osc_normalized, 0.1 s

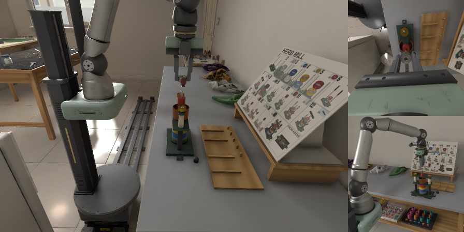R 435 -283 1063, 0 0 -100, 100 0 0, 29. Base. Camera 398 -891 1240, 2 88 -47, 100 -1 3

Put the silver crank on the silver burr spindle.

[0.000, 0.000, -0.054, 0.000, 0.000, 0.000, 0.66, 0.000, 0.000, 0.000]
